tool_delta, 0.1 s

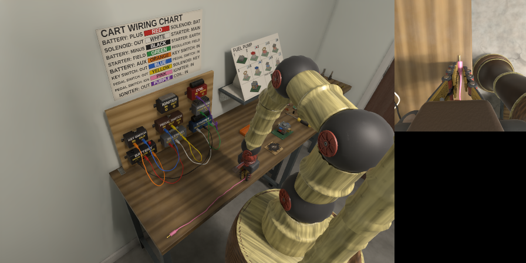R 255 930 727, 9 98 19, 63 9 -77, 11. Camera 1833, 1 65 76, 100 -1 0

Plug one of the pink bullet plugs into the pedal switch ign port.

R504500482500500499489
